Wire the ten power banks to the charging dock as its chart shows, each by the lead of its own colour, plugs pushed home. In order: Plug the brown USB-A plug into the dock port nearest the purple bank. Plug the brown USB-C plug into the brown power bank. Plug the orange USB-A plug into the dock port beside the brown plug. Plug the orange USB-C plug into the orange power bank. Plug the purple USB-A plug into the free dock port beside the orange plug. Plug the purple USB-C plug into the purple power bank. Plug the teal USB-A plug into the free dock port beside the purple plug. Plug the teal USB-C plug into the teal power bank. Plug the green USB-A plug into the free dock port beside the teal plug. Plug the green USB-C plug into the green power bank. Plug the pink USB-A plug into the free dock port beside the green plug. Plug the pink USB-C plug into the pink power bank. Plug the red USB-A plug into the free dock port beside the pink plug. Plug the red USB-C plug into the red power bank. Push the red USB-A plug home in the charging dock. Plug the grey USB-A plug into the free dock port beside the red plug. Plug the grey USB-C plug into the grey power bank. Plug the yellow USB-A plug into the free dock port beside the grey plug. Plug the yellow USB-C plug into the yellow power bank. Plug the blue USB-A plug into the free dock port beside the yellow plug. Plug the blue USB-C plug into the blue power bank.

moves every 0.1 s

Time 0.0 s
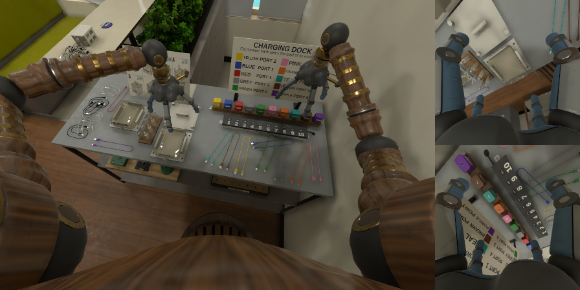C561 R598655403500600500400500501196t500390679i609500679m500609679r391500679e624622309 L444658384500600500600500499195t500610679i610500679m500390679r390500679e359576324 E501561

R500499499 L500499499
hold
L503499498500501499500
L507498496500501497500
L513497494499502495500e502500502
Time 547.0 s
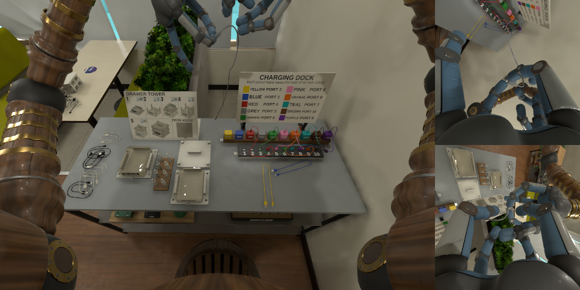C554 R509538376429571500450450571056t500462679i537501679m500538679r462500679e626551328 L495552377571571500502498600009t500514663i615500677m499485663r385500678e380573337 E500554

hold
hold
hold
hold
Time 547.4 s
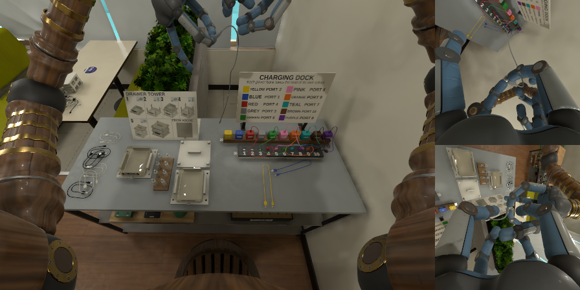C554 R509538376429571500450450571056t500462679i537501679m500538679r462500679e626551328 L495552377571571500502498600009t500514663i615500677m499485663r385500678e379573337 E500554

hold
hold
R501499498
R502499497
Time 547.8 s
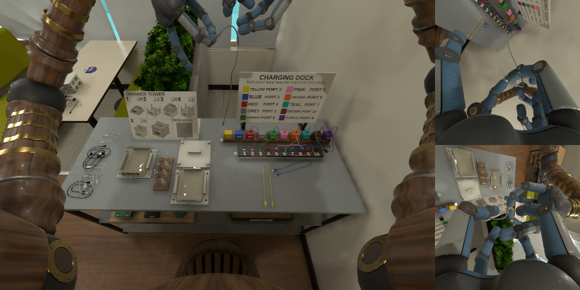C554 R509538376429571500450450571056t500462679i537501679m500538679r462500679e627551328 L495552377571571500502498600009t500514663i615500677m499485663r385500678e379573337 E500554

hold
L501500498
hold
hold
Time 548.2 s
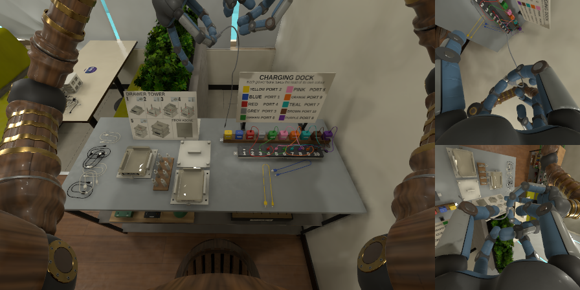C554 R509538376429571500450450571056t500462679i537501679m500538679r462500679e627551328 L495553376571571500502498600009t500514663i615500677m499485663r385500678e380573337 E500554

R500499499 L499499499
hold
hold
hold
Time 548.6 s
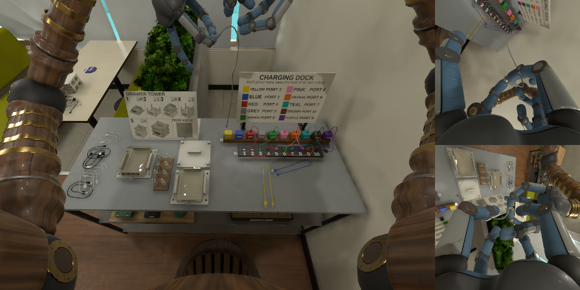C554 R509538376429571500450450571056t500462679i537501679m500538679r462500679e627551328 L495553377571571500502498600009t500514663i615500677m499485663r385500678e380573337 E500554

hold
hold
hold
hold
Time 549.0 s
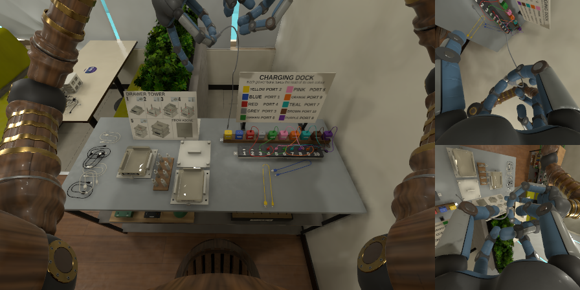C554 R509538376429571500450450571056t500462679i537501679m500538679r462500679e627551328 L495553377571571500502498600009t500514663i615500677m499485663r385500678e380573337 E500554

hold
hold
hold
hold
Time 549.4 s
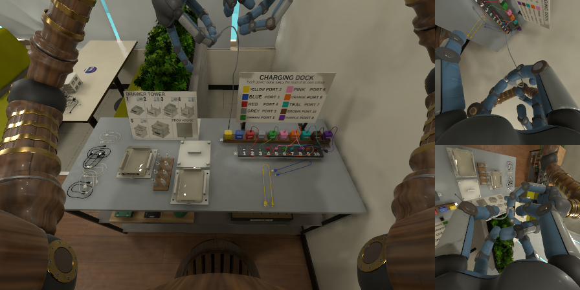C554 R509538376429571500450450571056t500462679i537501679m500538679r462500679e627551328 L495553377571571500502498600009t500514663i615500677m499485663r385500678e380573337 E500554

hold
hold
hold
hold
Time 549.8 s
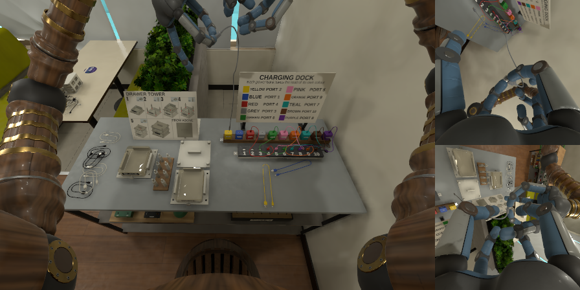C554 R509538376429571500450450571056t500462679i537501679m500538679r462500679e627551328 L495553377571571500502498600009t500514663i615500677m499485663r385500678e380573337 E500554

R496502498500499500500t500505500i496499500m500496500r505500500
R492506499500499501500m500495500r506500500
R489510500499498502500t500505500i496500500m500495500 Lm501507495r499500500
R487513500499498503500t500505500i495500500m500495500r506500499
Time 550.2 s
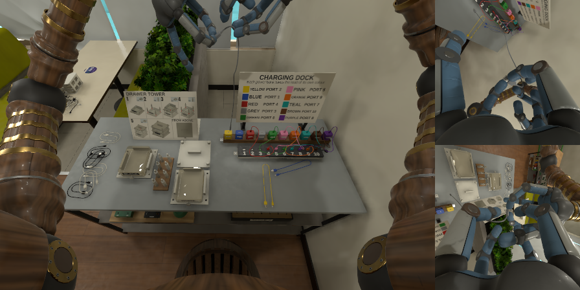C554 R506541376428569498449450570046t500468679i533500679m500533679r467500679e625554329 L495553377571571500502498600009t500514663i615500677m500485663r385500677e380573337 E500554

R485515500499498503500t500505500m500495500r506500500
R485514499499497502500t500505500i495500500m500495500r505500500
R488511499499498502500t500505500i495500500m500495500r505500500
R491507499499499502500t500505500i495500500m500495500r506500500e495508504
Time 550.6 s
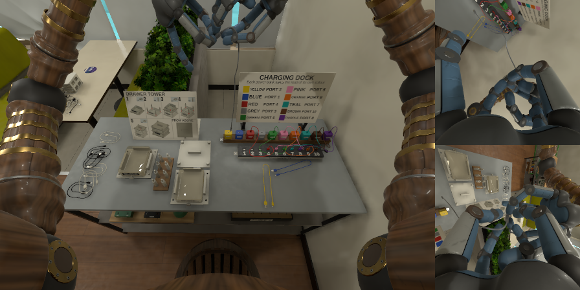C554 R500547377426567494449449569034t500474679i528500679m500528679r474500679e622560332 L495553377571571500502498600009t500514663i615500677m500485663r384500677e380573337 E500554

R496503498t500505500i495500500m500495500r506500500
R499501498t500505500i495500500m500494500r506500500
Rt500505500i495500500m500494500r506500500
Rt500505500i495500500m500494500r506500500
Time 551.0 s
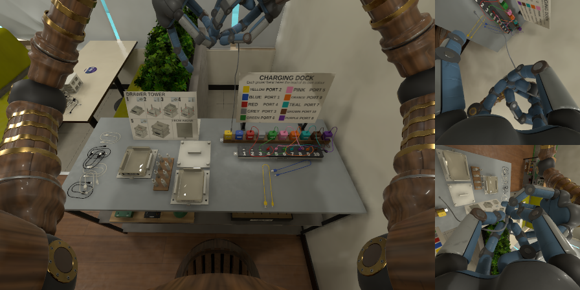C554 R500548377425566494449449569025t500479679i523500679m501524680r480500679e622561332 L495553377571571500502498600009t500514663i615500677m500485663r384500677e379573337 E500554

Rt500505500i495500500m499493499r506500500 Lt500495497m500509494r500500499
Ri495500500m499492499r506500500 Lt500494496m500510493
Rt500500499i494500499m499491498r504500499 Lt500493495m500511492
Rt500499499i494500500m499491498r501500499 L500498498t500492494m500512491
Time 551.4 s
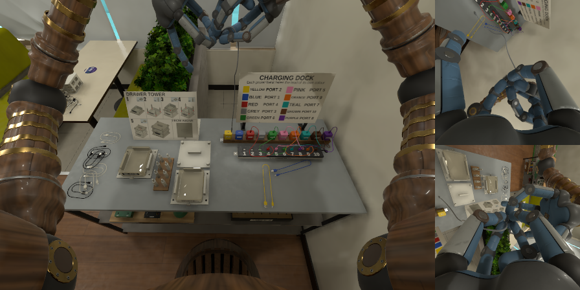C554 R500548377425566494449449569018t500482679i517500679m501520681r484500680e622561332 L495553377571571500502498600009t500513663i615500677m500485663r384500677e379574337 E500554

Ri494500500m499490498 Lt500491493m500514489
Ri500500499m499490498
Ri501500499m498489498
Rm498488497
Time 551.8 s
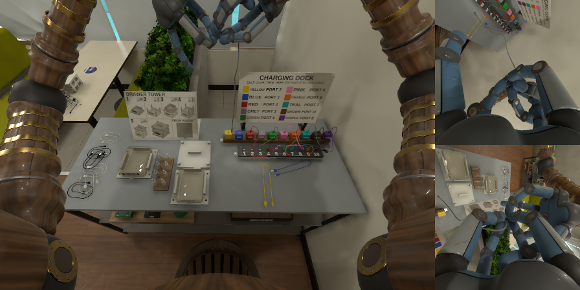C554 R500548377425566494450448569016t500481679i516500679m502516683r483500680e622561332 L495553376571571500502498600008t500513664i615500677m500485663r384500677e379574337 E500554

Rt500503499i493500498m498490495r506500497
Rt500505498i491500497m497489493r509500496
hold
Rt500505497m497492495 Lt500493494m500511492
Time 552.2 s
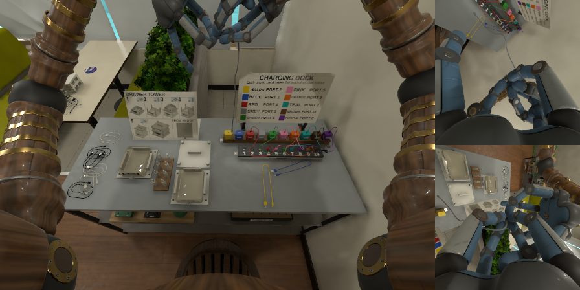C554 R500548377425566494450449569011t500482679i514500679m502512680r485500680e622561332 L495553376571571500502498600008t500513664i615500677m501485663r384500677e379574337 E500554

Rm498495497 L498498498t500498498m500504497
Ri493499496r507499496 L496499498t500501500m499500500
Rm497495497 L491500498t500502500m500498500
L484500499t500502500m500497500
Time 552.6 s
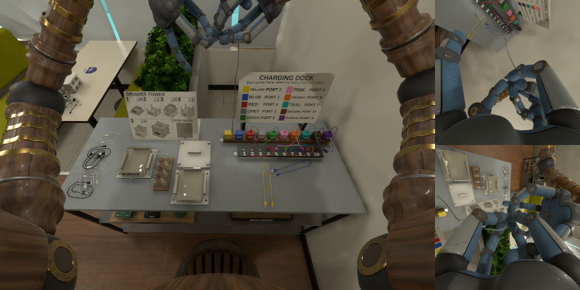C554 R499548377425566494449449569010t500482678i513500679m501512680r484500679e622561332 L492553376571570500502498600010t500515663i615500677m500485663r384500677e378574336 E500554

L477497505t500506500i509500496m500495500r491500496
Rt500504498i493498497m499496498r508499496 L474492510t500510500i517500491m500490500r484500491
L477489511t500514500i517500491m500487500r483500490e494492497
L483490510i516500489m500490500r484500489
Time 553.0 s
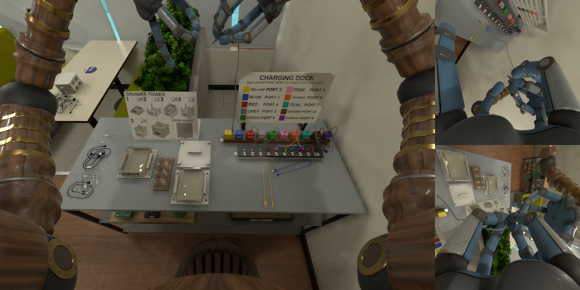C554 R500548377425566494449449569011t500482679i513500679m501512679r484499679e622561332 L482550381571570500502498600033t500527663i631500669m500474663r369500668e375573334 E500554

L492494506i515500489r488500492
Ri492497496 Lt500501499i512500491r491500494
Li508500494r494500496
Li503500497r495500496
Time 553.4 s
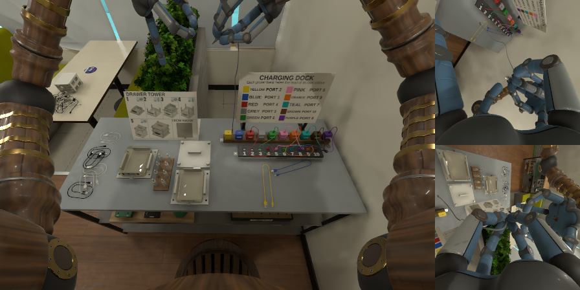C554 R500548377425566494449449569011t500482679i513500679m501512679r484499679e622561332 L481549382571571500502498600040t500530663i645500659m500471663r358500661e375572334 E500554

Li501500499
Li501500499
Li504500496
Li504500497r499500499
hold
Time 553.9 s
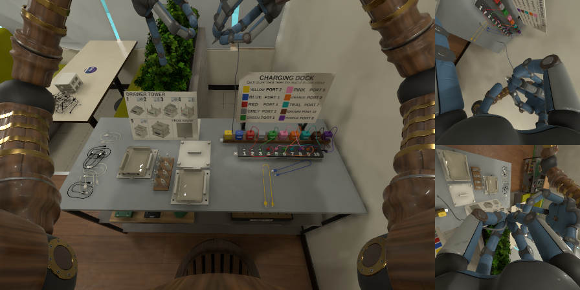C554 R500548377425566494449449569011t500482679i513500679m501512679r484499679e622561332 L481549382571571500502498600040t500530663i644500659m500471663r355500658e375572334 E500554

Li502500498
L499500499499499500500
L496505501496497498500
L492512505493495494500
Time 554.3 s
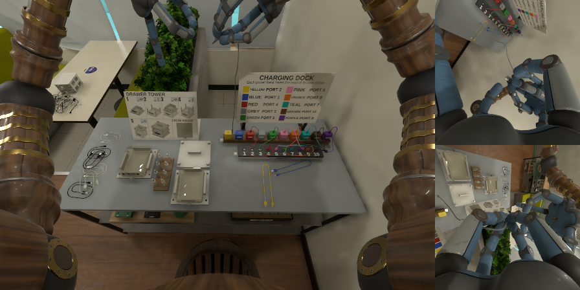C554 R500548377425566494449449569011t500482679i513500679m501512679r484499679e622561332 L481550383571570500501500600040t500530663i646500657m500471663r354500657e374573334 E500554

R500499499 L485522511487491489500
R500499500500502499500 L480530515481487486500e491547484
R502499501499508497500 L478535515476486485500e493551481
R504498501499514495500 L480536513475487485500e498551481
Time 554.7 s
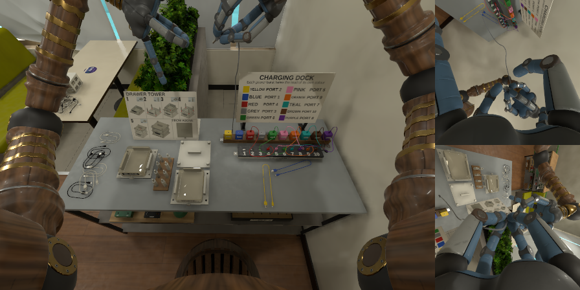C554 R500548377426567496450450571011t500482679i513500679m501512679r484499679e623559331 L475560388582557497487524596040t500530663i646500657m500471663r354500657e370592327 E500554

R508497502498521493500 L483536512474488485500e501548481
R510497503498526493500 L487535510473490486500e504542483
R511498505498528493500 L489536508472491488500e506538484
R510498505499529494500 L490536507471492489500e508534485
